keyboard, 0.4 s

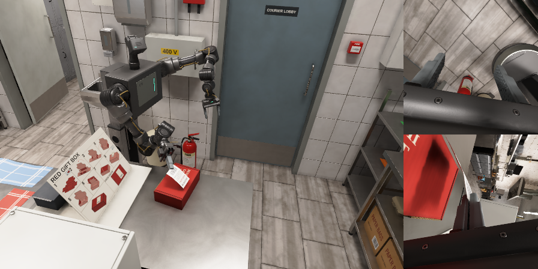R -125 890 989, 34 30 -89, 40 -90 -15, 0. L 107 897 1545, 17 98 -12, -94 13 -31, 80. Base. Camera 1930, 2 57 82, 100 -4 0

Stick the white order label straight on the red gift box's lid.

R> a4 f16 w2 z3
